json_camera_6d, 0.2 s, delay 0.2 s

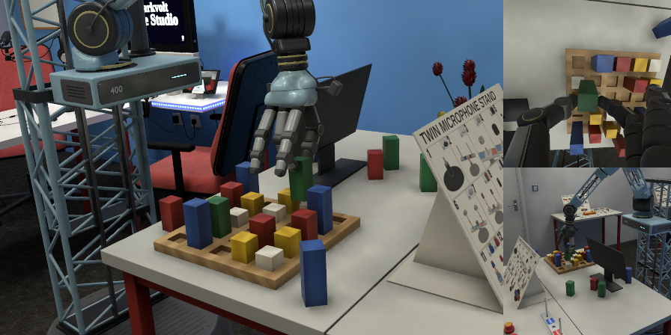R 97 -20 1165, 9 98 20, -63 21 -75, 29, tips 0 -27 175, 30 107 171, 0 26 178, -30 105 171. Camera 1302, -7 -95 -31
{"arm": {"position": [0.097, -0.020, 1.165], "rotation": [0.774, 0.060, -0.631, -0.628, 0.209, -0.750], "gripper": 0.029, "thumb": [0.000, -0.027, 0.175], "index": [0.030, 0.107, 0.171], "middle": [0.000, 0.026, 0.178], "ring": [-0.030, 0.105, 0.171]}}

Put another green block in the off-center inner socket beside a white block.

{"arm": {"position": [0.083, 0.020, 1.154], "rotation": [0.772, 0.046, -0.634, -0.630, 0.185, -0.754], "gripper": 0.015, "thumb": [0.000, -0.005, 0.167], "index": [0.030, 0.107, 0.171], "middle": [0.000, -0.009, 0.163], "ring": [-0.030, 0.095, 0.175]}}
